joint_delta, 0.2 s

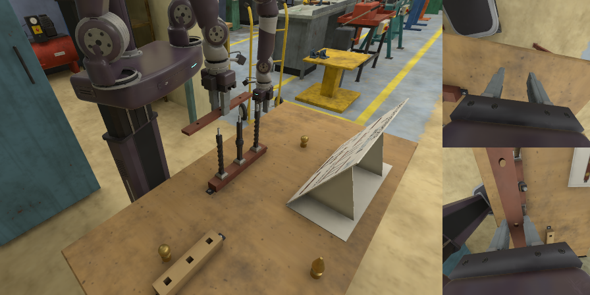R joints -32 6 41 115 -1 17 140, 297 -42 271, 1 0 -100, 95 -30 1, 32. L joints 30 50 42 88 -22 -1 -27, 330 342 67, 0 -1 -100, 33 94 -1, 48. Torso joints 879. Base. Camera 588 -657 629, -35 72 -60, 92 40 -5

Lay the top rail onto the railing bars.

R445497516516515472556468 L500501500499500500500500 B500500500
